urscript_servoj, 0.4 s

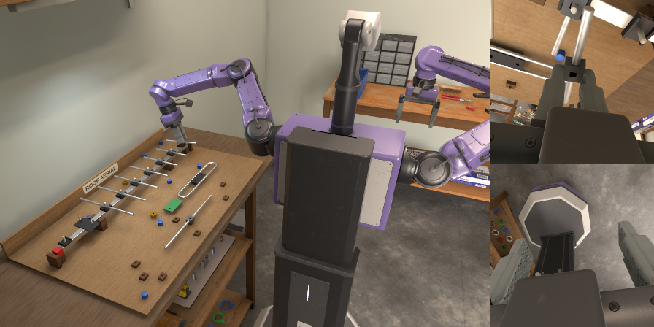R joints 151 51 60 117 -12 -115 95, 380 -189 300, 0 0 -100, 0 -100 0, 94. L joints 120 27 -82 85 94 -110 32, 230 659 133, 6 -31 -95, 98 21 -1, 19. Torso joints 645. Base. Camera -938 -145 859, 78 35 -52, 40 -92 -1
servoj([2.6297, 0.8983, 1.0556, 2.0444, -0.2065, -2.0017, 1.6604]) # right
rq_move(0) # right
servoj([2.0972, 0.4799, -1.4363, 1.4847, 1.6405, -1.9220, 0.5650]) # left
rq_move(203) # left
set_torso([0.645])
set_base([0.000, 0.000, 0.0000])

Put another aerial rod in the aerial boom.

servoj([2.6307, 0.9000, 1.0549, 2.0457, -0.2061, -2.0029, 1.6609]) # right
servoj([2.0548, 0.6043, -1.3259, 1.1253, 1.6182, -1.9815, 0.6365]) # left
rq_move(254) # left
set_base([0.000, 0.000, 0.0001])
